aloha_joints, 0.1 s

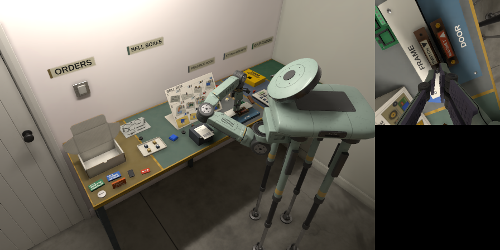R joints 14 106 72 113 68 100 35, 344 -401 78, 0 0 -100, -25 97 0, 7. Torso joints 581. Base. Camera 525 1126 1221, 8 -75 -65, -100 -9 -2
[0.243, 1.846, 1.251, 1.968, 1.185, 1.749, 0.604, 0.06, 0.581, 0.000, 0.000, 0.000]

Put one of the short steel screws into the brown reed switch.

[0.241, 1.839, 1.259, 1.976, 1.194, 1.742, 0.602, 0.00, 0.581, 0.000, 0.000, 0.000]
